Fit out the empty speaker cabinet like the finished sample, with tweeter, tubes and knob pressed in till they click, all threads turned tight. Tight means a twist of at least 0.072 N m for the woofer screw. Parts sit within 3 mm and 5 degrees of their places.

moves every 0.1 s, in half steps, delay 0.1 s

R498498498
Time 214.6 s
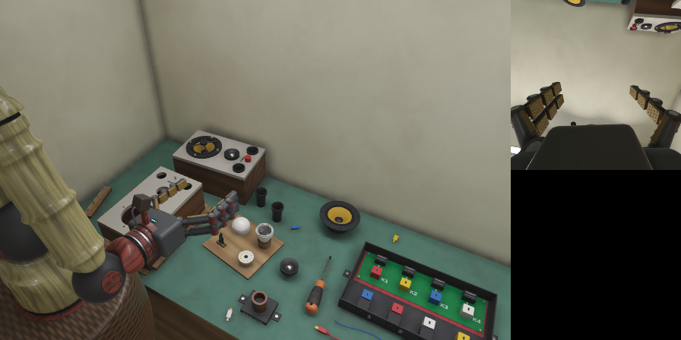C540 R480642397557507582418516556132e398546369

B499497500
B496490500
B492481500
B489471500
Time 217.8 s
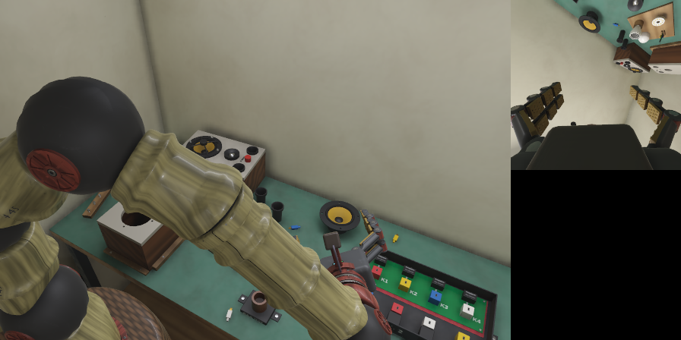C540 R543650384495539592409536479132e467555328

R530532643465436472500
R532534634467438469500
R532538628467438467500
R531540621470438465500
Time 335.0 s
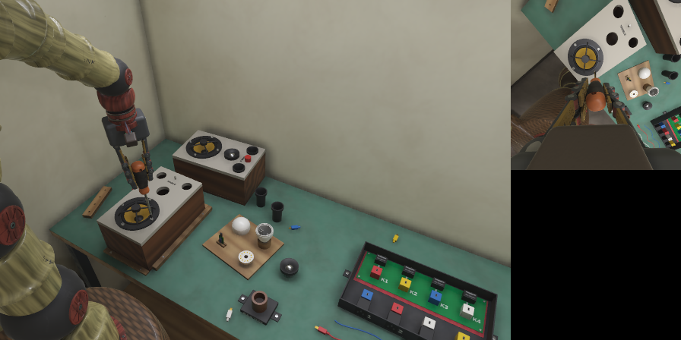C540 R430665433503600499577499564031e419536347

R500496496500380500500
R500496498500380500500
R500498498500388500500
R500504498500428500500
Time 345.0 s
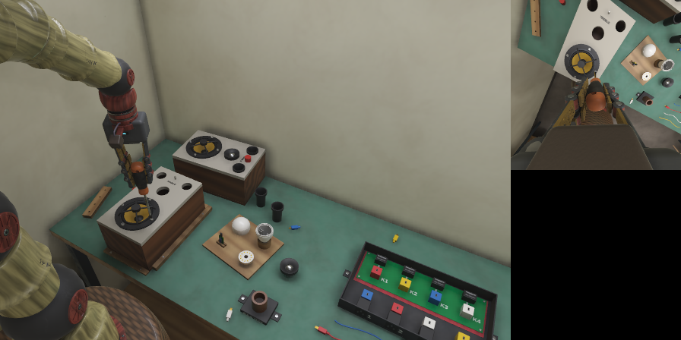C540 R430666433501600497599499516031e419537348

R502508496500544500500
R500502496500594500500
R500502496500620500500
R500502496500626500500
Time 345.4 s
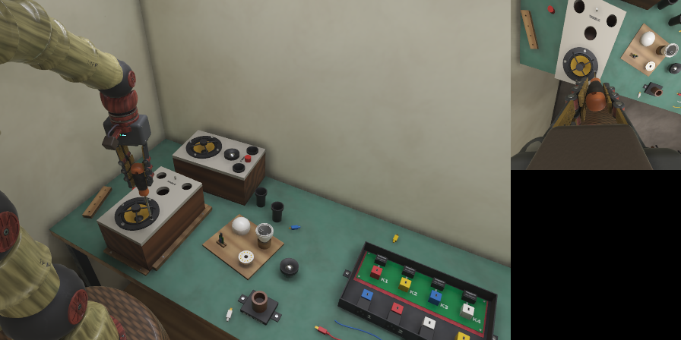C540 R430667433501600497597499476031e420538349

R500502496500628500500
R500502496500628500500
R500502496500628500500
R500502496500628500500
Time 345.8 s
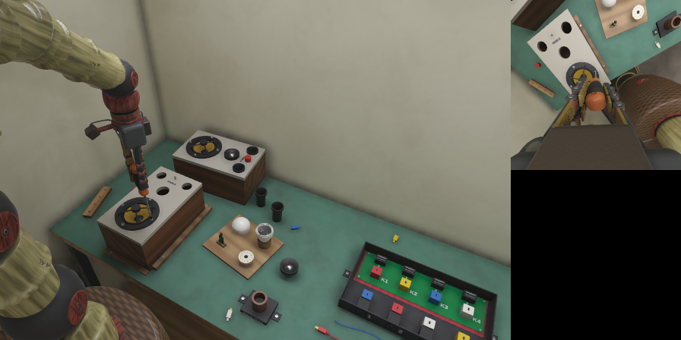C540 R430667433498600497531497405031e420538350

R500500496500628500500
R500500496500628498500
R500500496500628498500
R500500496500628498500
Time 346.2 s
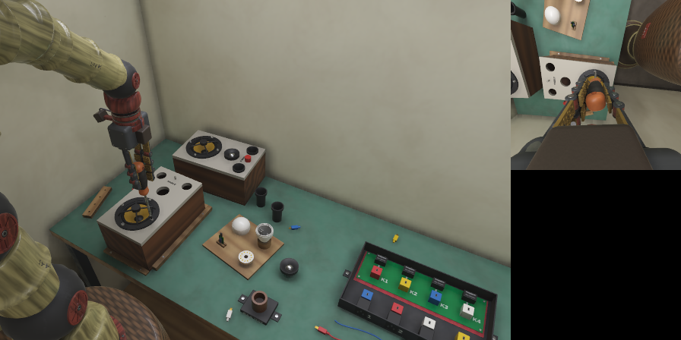C540 R430667433498600498445497417031e420538349

R500500496502628500500
R500500496502618500500
R500494496500576500500
R500488498500524500500
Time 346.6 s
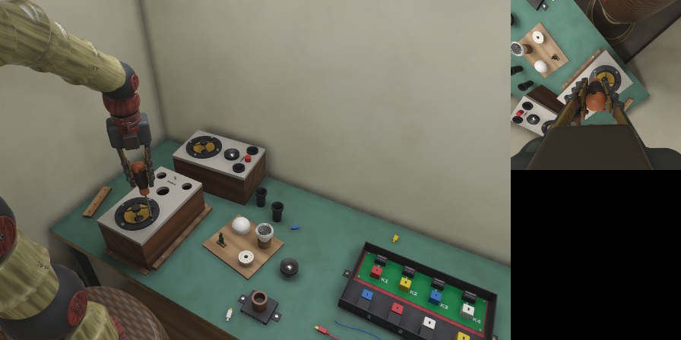C540 R430667433498600501402498478031e420538347

R500488498500460498500
R500492496500410500500
R500496494500386500500
R500496496500382500500
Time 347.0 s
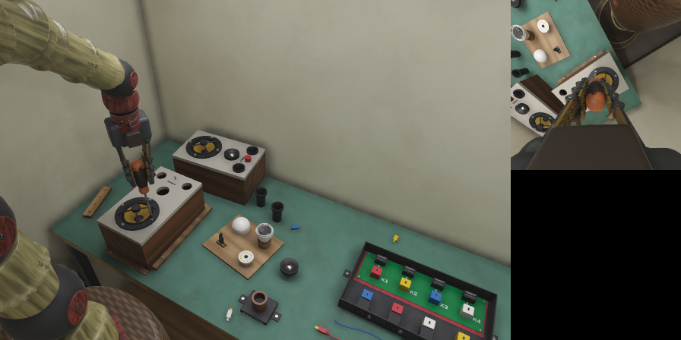C540 R430666433498600500419498442031e420537347

R500496498500380500500
R500496498500380500500
R500496496500380500500
R500496496500380500500
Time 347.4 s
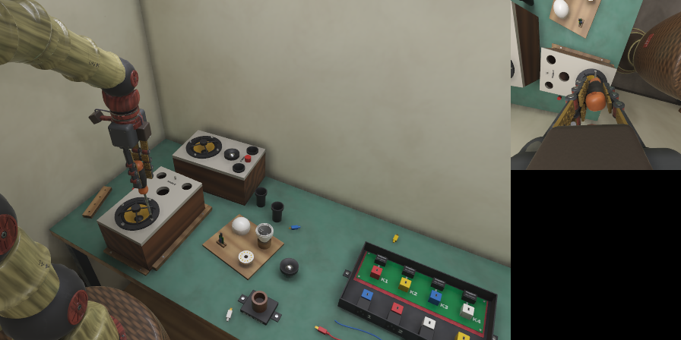C540 R430666433498600498490498400031e420538348

R500496496500380500500
R502498496500382500500
R502498496500382500500
R500496496500380500500
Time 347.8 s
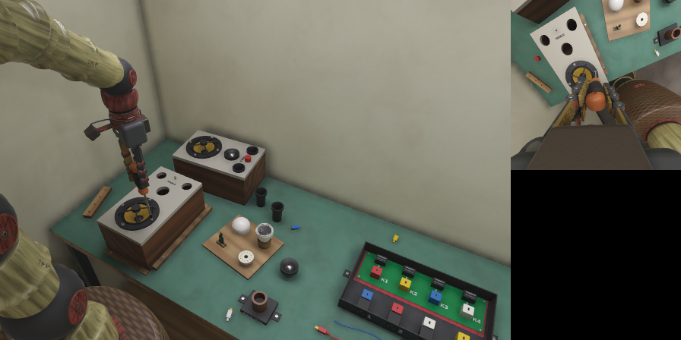C540 R430666433500600497576498435031e420538348

R500496496500380500500
R500496496500380500500
R500496498500380500500
R500496498500380500500
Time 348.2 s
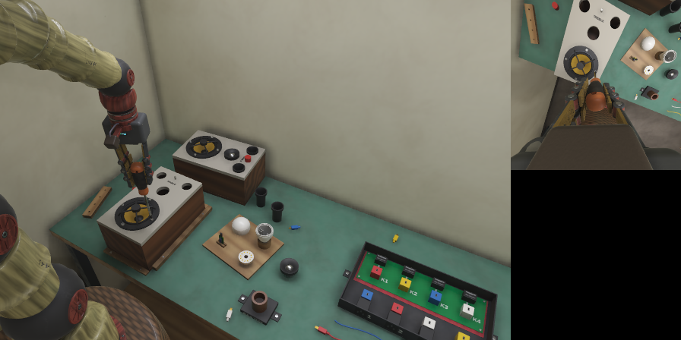C540 R430666433502600498599499515031e419538348

R502496498500380500500
R502496496500380500500
R500496496500382500500
R500496498500382500500
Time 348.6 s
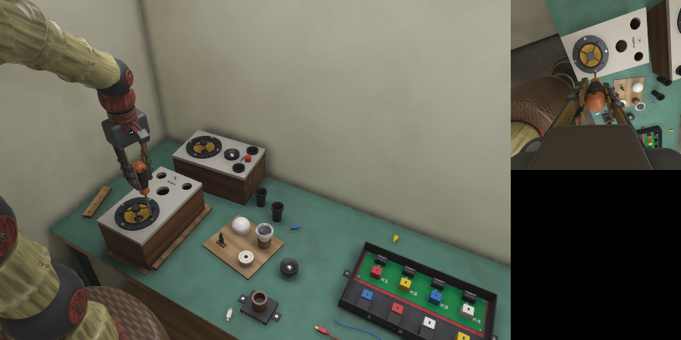C540 R430666433502600499553500585031e419538347

R500496498500380500500
R500498498502388500500
R500504496502428500500
R500508496500472500500
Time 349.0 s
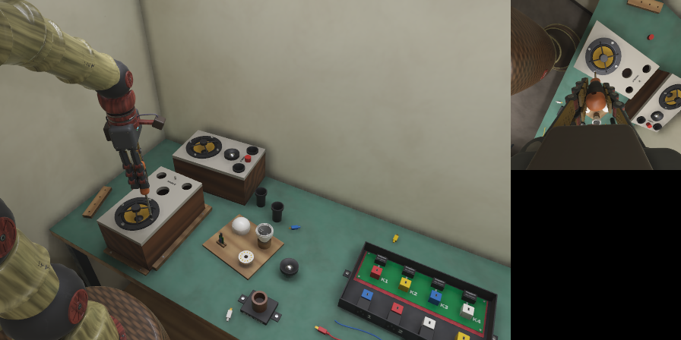C540 R430666433502600501484499599031e419538346

R500506498500494500500
hold
hold
R502500496500542500500
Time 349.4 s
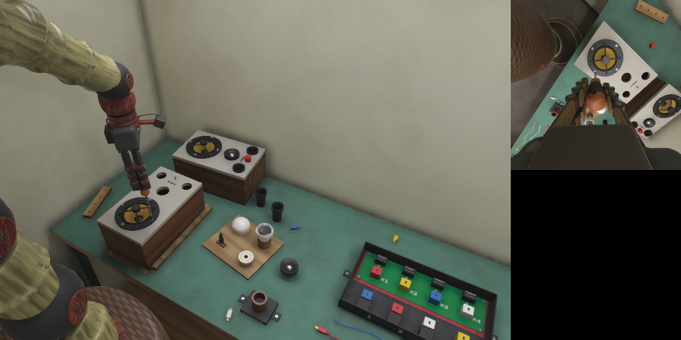C540 R430667433502600500481500598031e419538347

R502502496500582500500
R500502496500602500500
R500502496500604498500
R500502496500604500500
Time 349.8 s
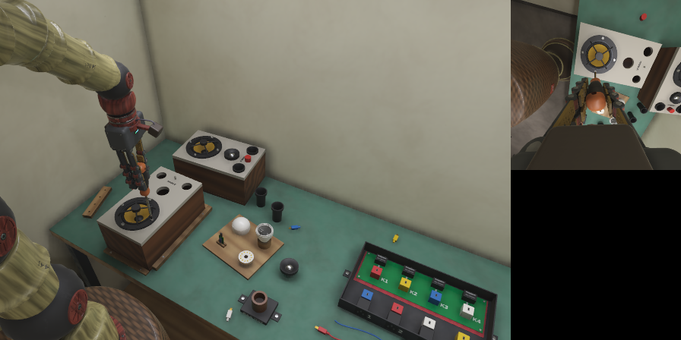C540 R430667433502600499543500590031e419538348

R502502496500604500500
R500502496502604500500
R500502496502606500500
R500502496500606500500
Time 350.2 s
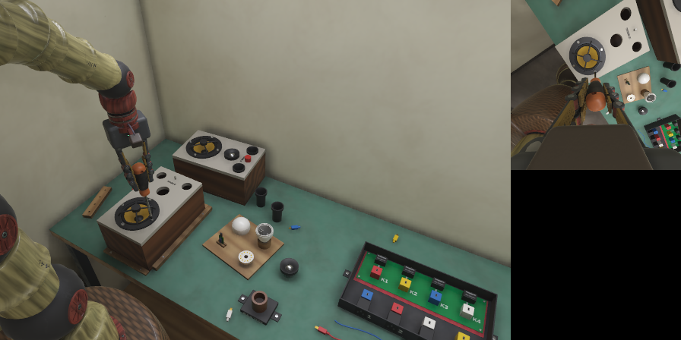C540 R430667433502600498592499539031e419538349

R500502496500604500500
R500502496500594500500
R500502494502586500500
R500502494502584500500
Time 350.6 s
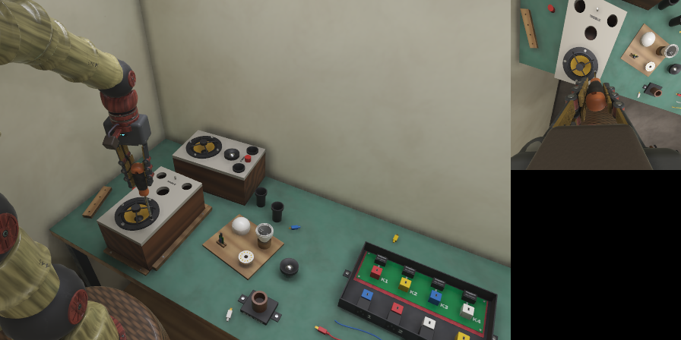C540 R430667433501600496596498473031e420538349

R500502496500584500500
R500502496500584500500
R500502496500580500500
R500502496500562500500
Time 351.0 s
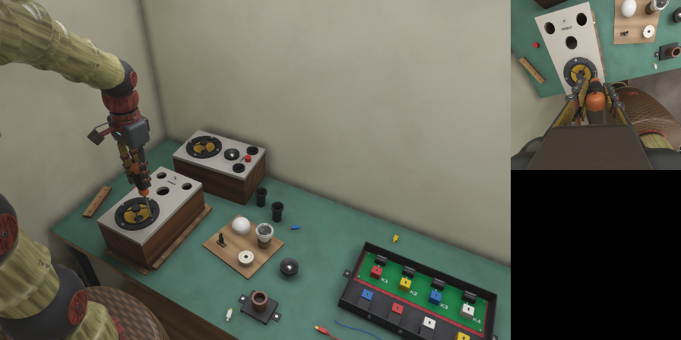C540 R430667433499600496567498425031e420538350

R500496496500474500500
hold
hold
hold
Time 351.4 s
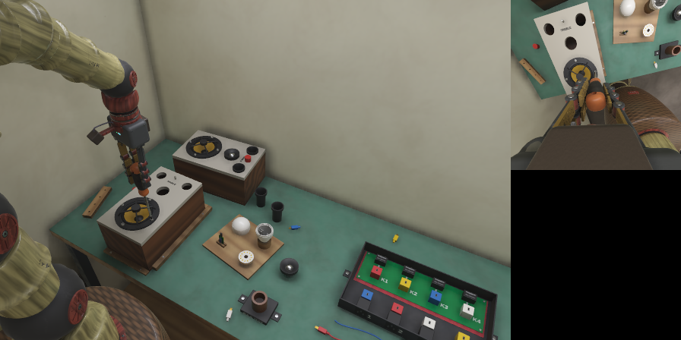C540 R430667433500600496575498434031e420538349

hold
R500500496500518500500
R500502496500534500500
R502502496500528500500
hold
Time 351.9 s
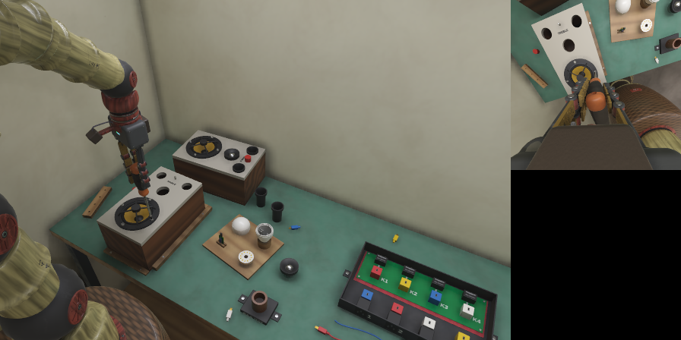C540 R430667433499600497564498424031e420538349

R500502496500504500500
R500502496
hold
R500500496
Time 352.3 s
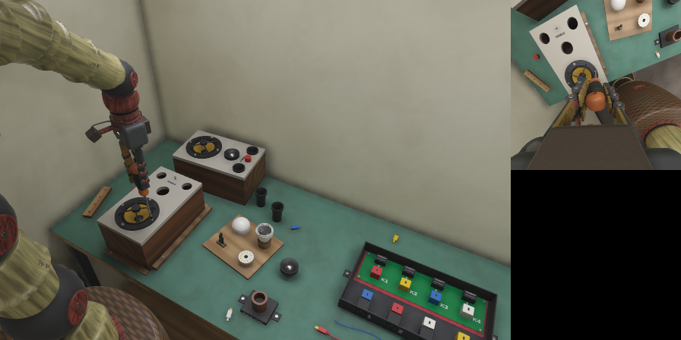C540 R430667433499600497563498422031e420538349

R500490496
R500478496500494500500
R500470496500458500500
R498470496500416500500
R494478500500392500500
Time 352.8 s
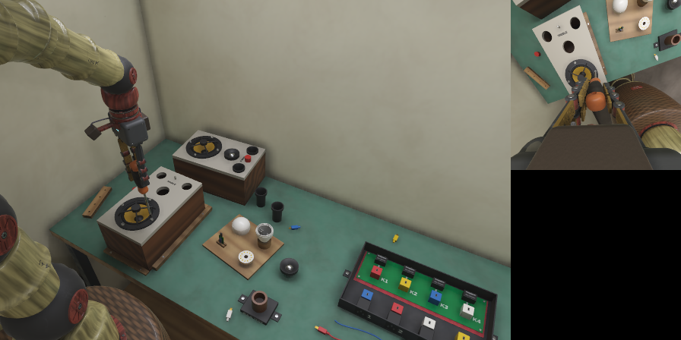C540 R430664433499600497571498430031e419538347

R486478505500388500500
R477482513500384500500
R469486515500382500500
R465492516500380500500
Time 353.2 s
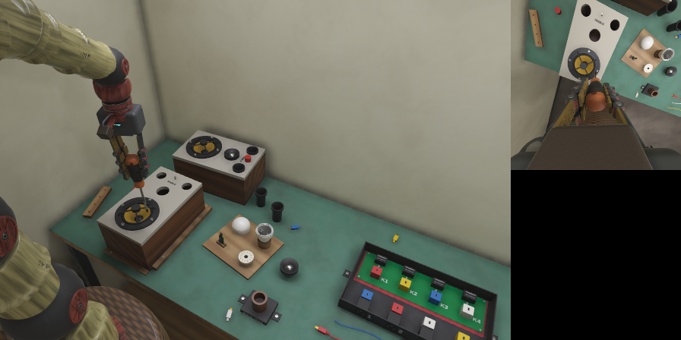C540 R427660435502600497600499501031e419537346

R459494520500380502500
R457496522500380502500
R455496524502378502500
R455496522502378502500
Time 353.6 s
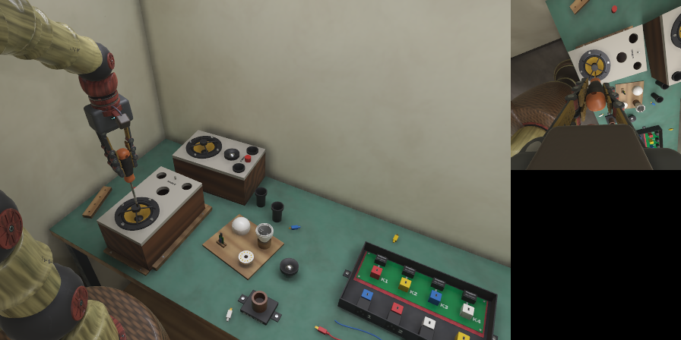C540 R418659440503600498555500583031e417538350

R457496520502380502500
R461500518502382500500
R467504517502382500500
R473508513500384500500
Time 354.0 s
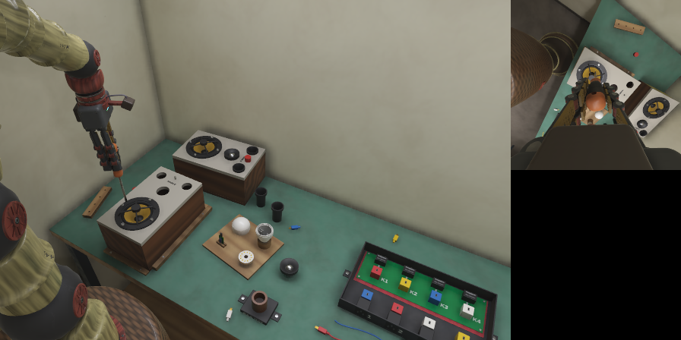C540 R410660445502600501483500599031e416538353

R482512509500386502500
R490516504500388502500
R498516498502396500500
R500508496502434500500
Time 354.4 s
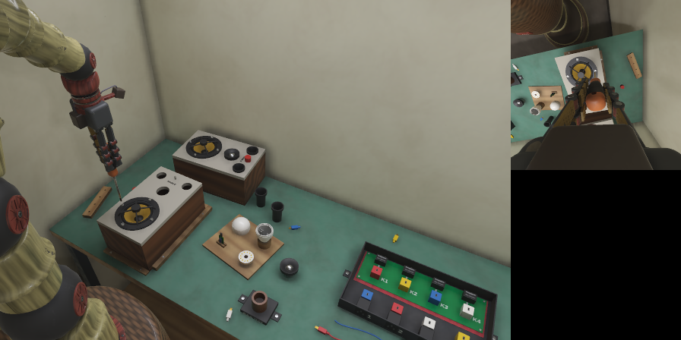C540 R406663447500600501416499555031e415539357

R500498494502474500500
hold
hold
R502502500498500500500
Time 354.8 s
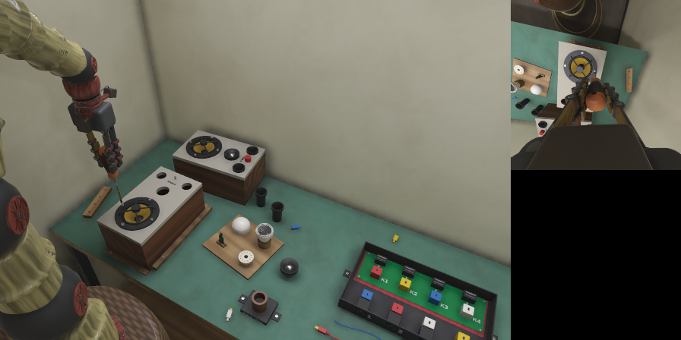C540 R406664447499600502404499528031e415539356

R502506500
R502510498
R502508496500508500500
R500504496500548500500
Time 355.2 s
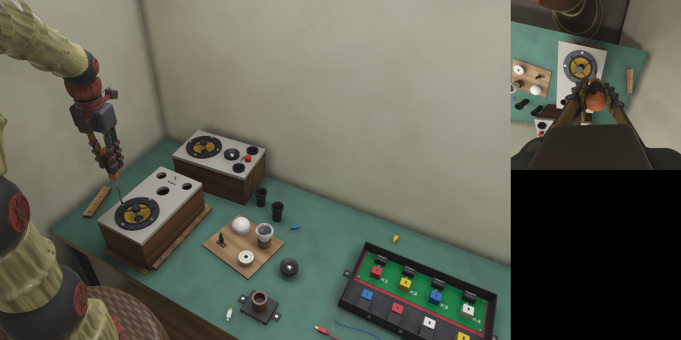C540 R406666448499600501404499528031e415540358

R500504496500592500500
R500504496500616500500
R500504496500620500500
R500504496500622500500
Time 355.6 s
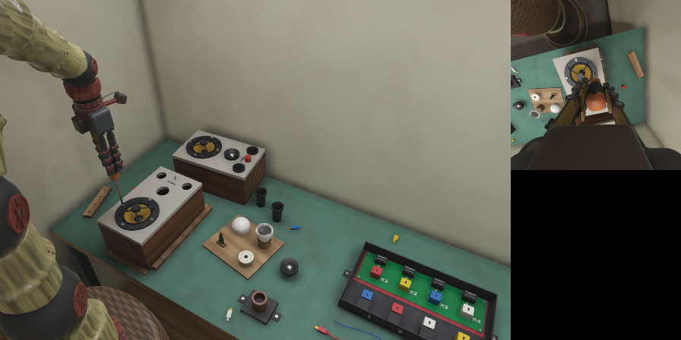C540 R406666447501600501432500573031e415540359

R500502496500622500500
R500502496500622500500
R500502496500620500500
R500502496500620500500
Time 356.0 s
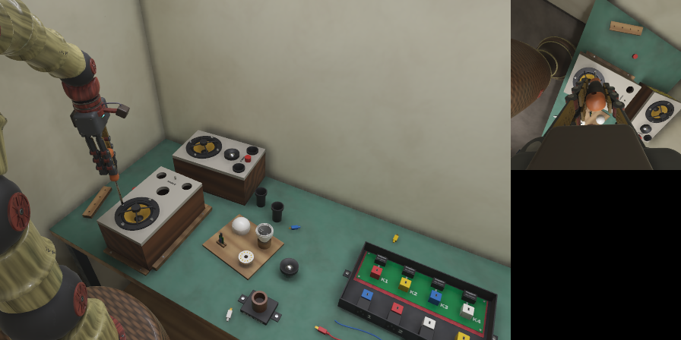C540 R406666448502600499521500598031e415540360

R500502496502622500500
R500502496502622500500
R500502496502622500500
R500502496500622500500
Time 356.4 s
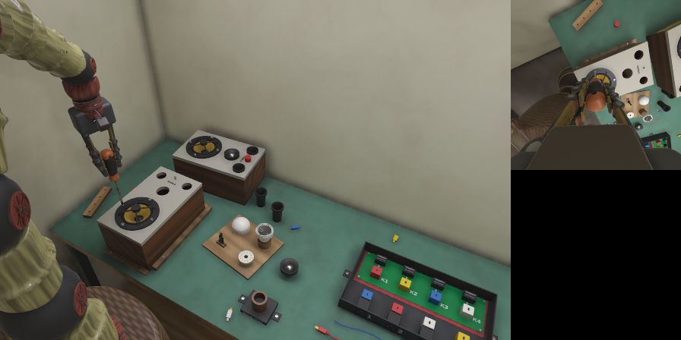C540 R406666447502600498582499557031e414541360

R500502496500620500500
R500502496502620500500
R500502496502622500500
R502502496502622500500
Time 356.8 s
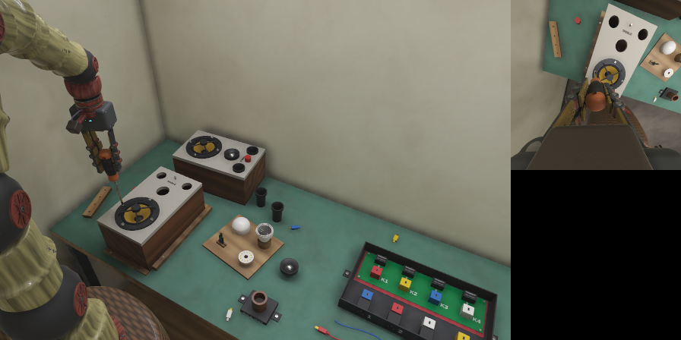C540 R406666447501600496594498465031e415541361

R502502496502622500500
R500502496502622500500
R500502496500622500500
R500502496500620500500
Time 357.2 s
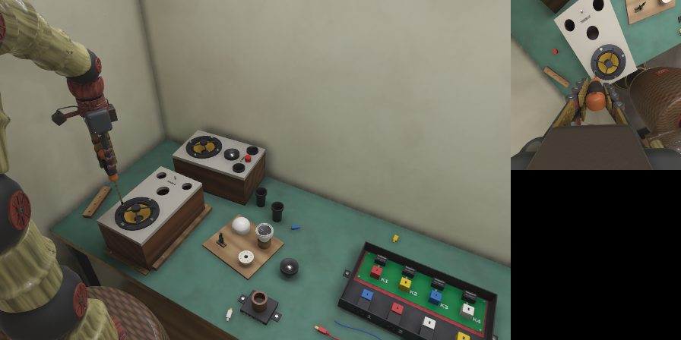C540 R406666447499600497544498410031e415541361

R500502496500620500500
R500502496500622498500
R500502496500622498500
R500502496500622498500
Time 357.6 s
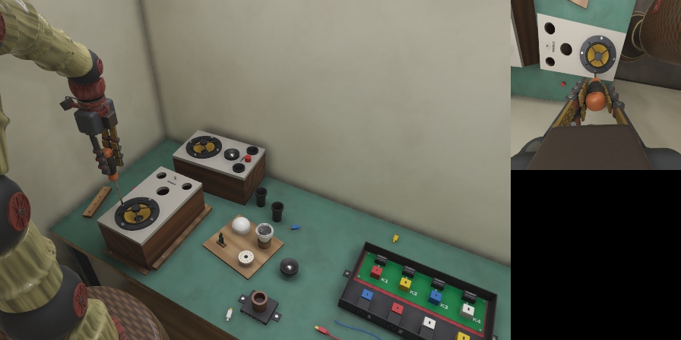C540 R406666448497600498451497413031e415541360

R500500496500612498500
R500496496502572500500
R500490496502522500500
R500488496500460500500
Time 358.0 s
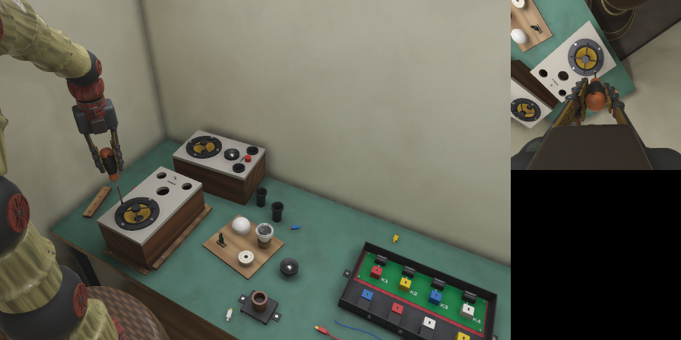C540 R406666448498600500409498459031e415540359

R500490496500410500500
R500496496500386500500
R500496496502382500500
R500496496502380500500
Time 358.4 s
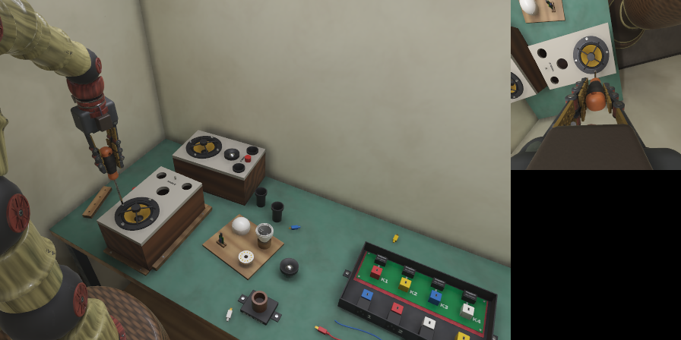C540 R406666448498600498450498413031e415540359

R500496496500380500500
R500496496500380500500
R500496498500382500500
R500496496500382500500
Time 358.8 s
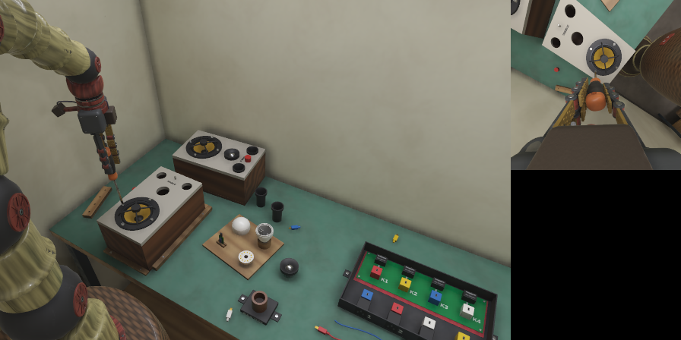C540 R406665447499600497533498406031e415541360

R502496496500380500500
R502496496500380500500
R502496496500380500500
R500498498500380500500
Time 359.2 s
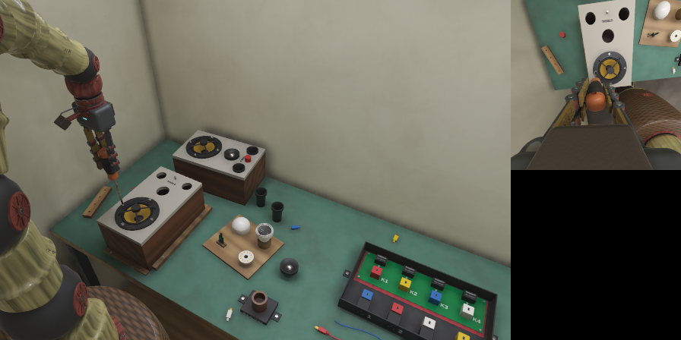C540 R406665447500600497588498453031e415541360

R500498498500380500500
R500496498500380500500
R500496496500380500500
R500496496502380500500
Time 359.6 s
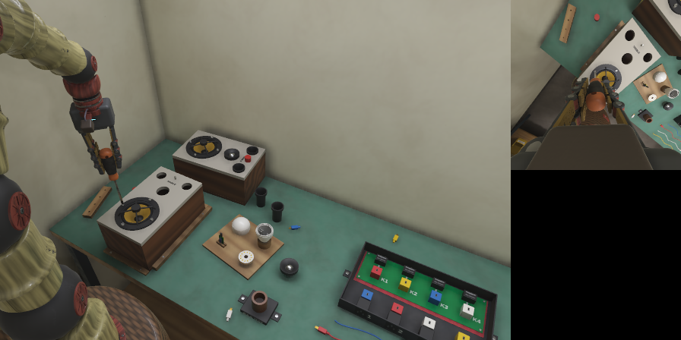C540 R406665448502600497593499536031e415541360

R500496496502382502500
R500496496500382502500
R500496498500380500500
R500496498500380500500
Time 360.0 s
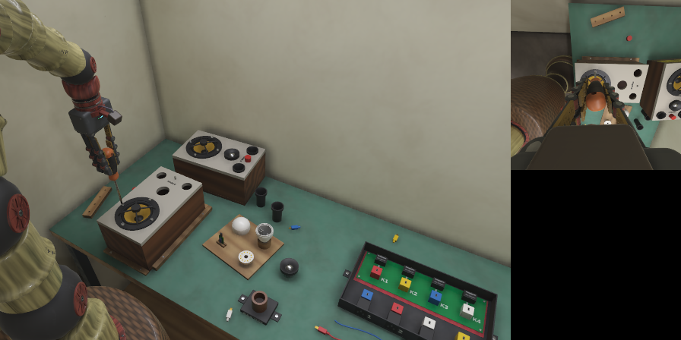C540 R406665447502600499534500594031e415540359

R500496498502388500500
R502502496502428500500
R502508496
R500506496500494500500
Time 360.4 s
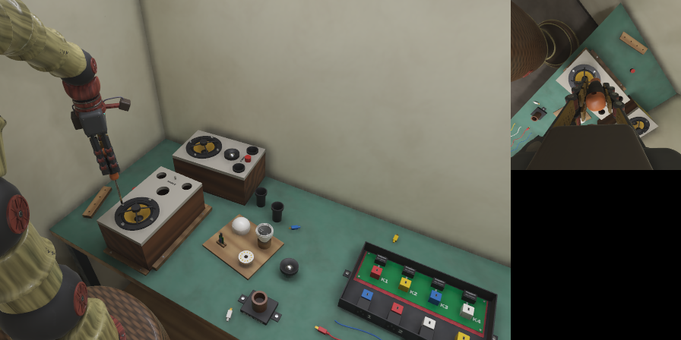C540 R406666447501600501461500592031e415540358

hold
R500502498500500500500
hold
hold
